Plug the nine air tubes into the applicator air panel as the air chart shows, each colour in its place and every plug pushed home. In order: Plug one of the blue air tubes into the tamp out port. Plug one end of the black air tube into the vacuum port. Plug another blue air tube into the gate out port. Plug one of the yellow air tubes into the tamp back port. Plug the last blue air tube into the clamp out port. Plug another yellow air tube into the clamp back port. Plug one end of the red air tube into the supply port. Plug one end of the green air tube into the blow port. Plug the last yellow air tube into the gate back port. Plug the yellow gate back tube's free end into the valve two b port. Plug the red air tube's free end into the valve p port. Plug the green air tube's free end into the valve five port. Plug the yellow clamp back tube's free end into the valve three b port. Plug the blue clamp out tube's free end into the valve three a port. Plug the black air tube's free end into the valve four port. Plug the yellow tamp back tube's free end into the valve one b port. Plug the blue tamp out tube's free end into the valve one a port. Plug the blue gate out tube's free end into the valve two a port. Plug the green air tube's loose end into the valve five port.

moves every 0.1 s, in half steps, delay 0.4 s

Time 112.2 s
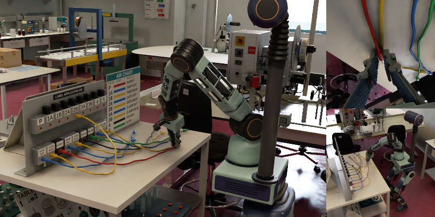C515 R520663708517587547424481562014e521546607

R486418482499480498500
R471404471499472496500
R452400456499468496500
R440408448499468496500
R434414447500466494500
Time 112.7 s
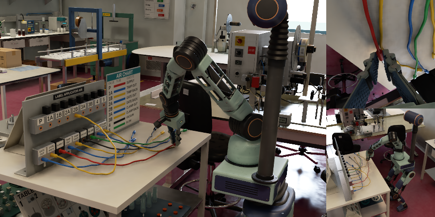C515 R520658707514587548422481559013e526542605

R430412444500464494500
R431414442499464496500
R427422441499466496500
R419432434499464496500
R414446429499462496500
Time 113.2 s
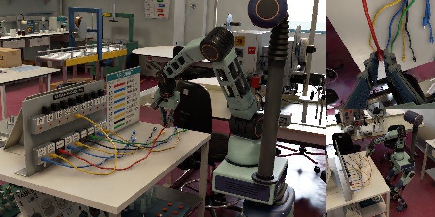C515 R507632695503587549407484534013e546534592

R409464423501462496500
R405480422501464496500
R404492420501464496500
R402498417501462498500
R404500418501464498500
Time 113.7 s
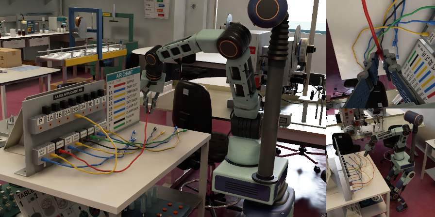C515 R488614680491587548401488504013e558531589

R404500418501464498500
R404500418502464499500
R404500418502464501500
R404500418502464501500e459524491
R404500418502464499500e455528492
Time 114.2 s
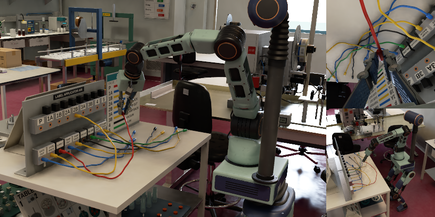C515 R460610656478587544406493467013e553533588

R406500418502464499500e451528497
R404500420502464501500e448532500
R404504426502464501500e445538504
R405510439502464501500
R414518464502468501500
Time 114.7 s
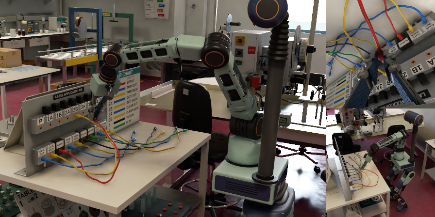C515 R434611634468587537421497439013e542539586

R425524492501476502500
R439526510501480502500
R452524518502484501500
R473514513
R492506506499498502500
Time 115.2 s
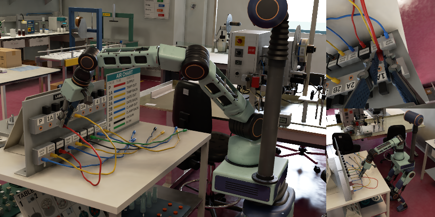C515 R409614617460587527444500417013e525550588

hold
hold
hold
R498500501
R493502504
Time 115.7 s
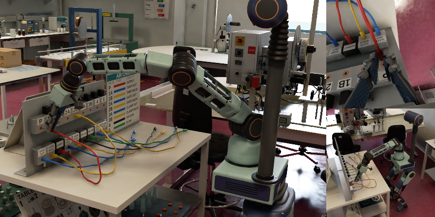C515 R399619619456587523454500411013e517555593

R488504505
R486502506
R483500508
R481500509
R478500511
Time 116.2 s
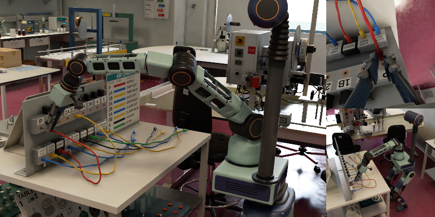C515 R398619620456587523454500411013e517556593

R476500512501500504500
R473502513502498507500
R469502514504498507500
R469504514504500507500
R476504512
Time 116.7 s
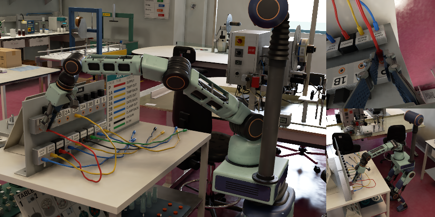C515 R394619622457587522453500412013e512560597

R478504511
R486504506501498504500
R495502503500500500500
R498502499500500500500
R502504501
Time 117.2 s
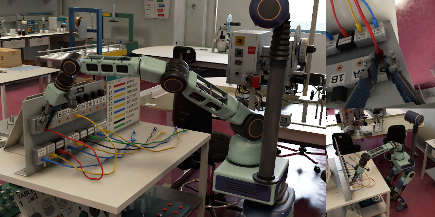C515 R392619623456587523453500412013e510562598

hold
hold
R500502500501500498513
hold
hold
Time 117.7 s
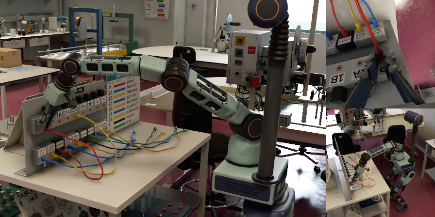C515 R392619623456587523454500411013e511561598

hold
R502496499500502500504
R514480495500504500500
R527462499498506499500
R555460527498516499500
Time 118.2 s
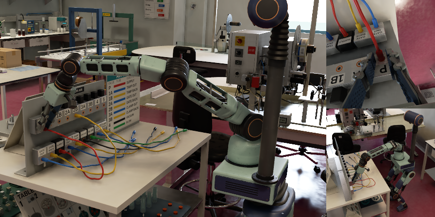C515 R392619623456587523454500411026e511561598

R574474562500524500500e553446481
R584486581500528500500e554450484
R585494590498530499500e550454493
R583496591499530498500
R583498591501530498500
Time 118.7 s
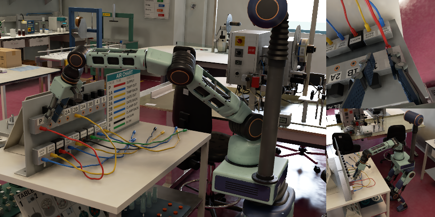C515 R401612626458587526446500416030e516555596

R585500590501530498500
R585500590501530498500
R585502592501530498500
R585506592501530498500e517486507
R583510589499530498500e511492507
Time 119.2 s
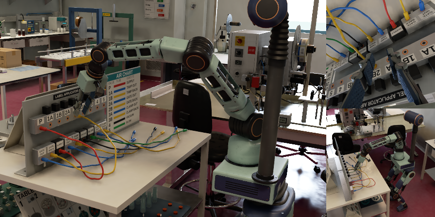C515 R424610650466587536426499433030e530543594

R582512587499530498500
R585514590501530498500
R583516589501530498500
R585516590501530498500
R583516589501530498500
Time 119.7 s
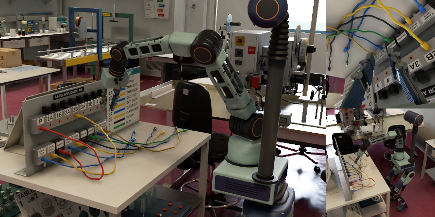C515 R447612675478588543410499456030e537537597

R584516587500530500500
R584514587500528500500e481504524
R583514589501528498500e476508529
R582514587501530498500e475510537
R583514589500530500500e474510543
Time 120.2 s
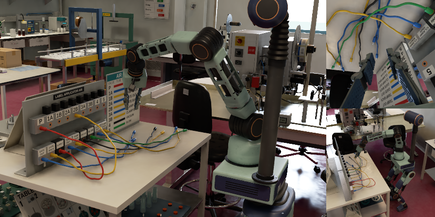C515 R471616699491588547402500483030e537535603

R582514587500528500500
R583520589500530500500
R582526587502530501500
R577540581502530501500
R573552576500528500500
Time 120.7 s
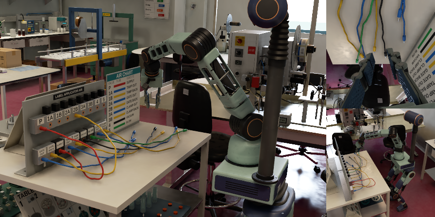C515 R494620723504588547401500510030e531537612

R567568574500528500500
R560578568502528501500
R558582561502526499500
R554582558502524501500
R541566547502520501500e476552556
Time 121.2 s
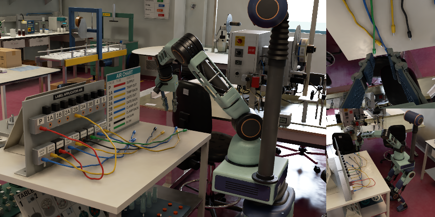C515 R516631745517588543407500537030e523543630

R528546533500514500500e483542541
R512524516500508500500
R505506505502502501500
hold
hold
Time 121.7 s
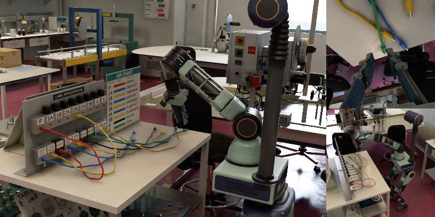C515 R530651760527588538418501558030e514557649

hold
hold
R501508511492498506500
R504518522485498510500
R509524527485498508500
R506526522490498508500
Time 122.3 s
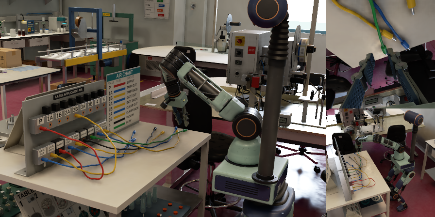C515 R531653762528588538419500559030e513560652

R504526516
R508526510
R506526508
R504522507
R503514505
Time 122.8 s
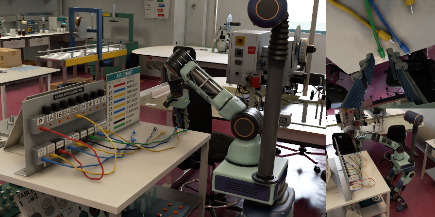C515 R532658766522593530419500558030e518561662

hold
hold
R500500500500498500470
hold
hold
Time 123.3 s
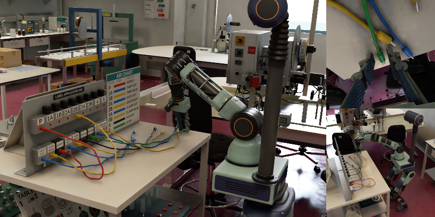C515 R534664769521593529419500558030e518564666

hold
hold
hold
hold
hold
R499474498500494500500
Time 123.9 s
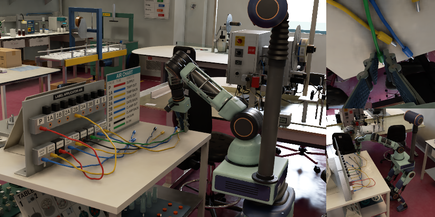C515 R534664769521593530418500557013e518563666

R497446495500486500500
R489416487500476500500
R479400480501468498500
R465394468502462499500
R455394459502460499500
R450400455502458499500e540442438
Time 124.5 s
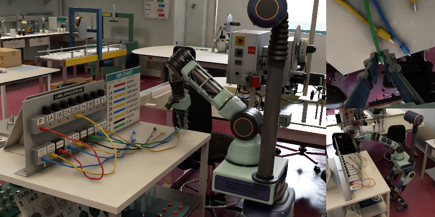C515 R533658768519593531415500553013e520559664

R448404455502458499500
R440410448502454499500
R433422442502454499500
R421442433502452501500
R414462427502452501500
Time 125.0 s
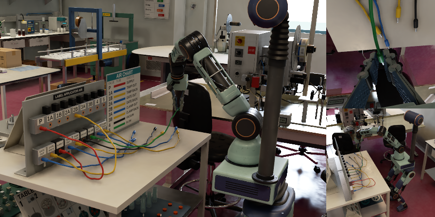C515 R523630759507592538402499520013e531541648

R411482424502454501500
R406494420502456501500
R404502420501456502500
R404502420501456502500
R406504418501456502500
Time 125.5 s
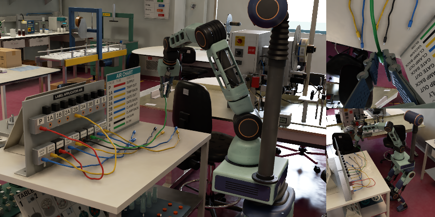C515 R506612745492591541402500480013e545529635

R408504421501456502500
R406506429501456502500
R405510439501458504500e475510499
R418518467501464504500
R428524491501470502500
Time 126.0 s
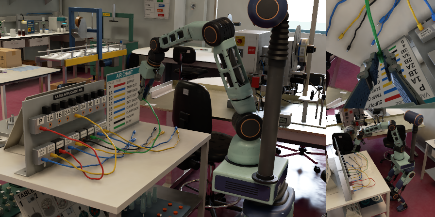C515 R477611721473590535421500439013e550526630

R443528511501476502500
R455526519501482504500
R475514514
hold
R500498500500500500500
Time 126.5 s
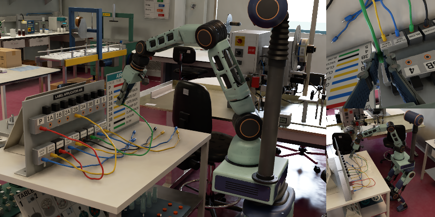C515 R456614708461589526445500416013e542530631

hold
hold
hold
hold
hold
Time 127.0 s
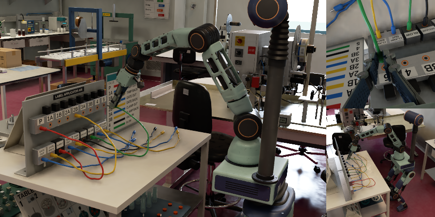C515 R448618711457588521455500411013e538533635

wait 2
R493498504499498498500
R483498508499494496500
R481500509
R481500507
R481498507
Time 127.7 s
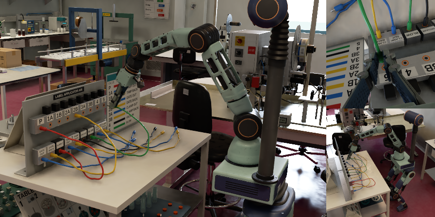C515 R448619711458588521455500411013e538533636

R480498511
R476500512501500504500
R474500512502500507500
R474498512502498507500
R472498511504498507500
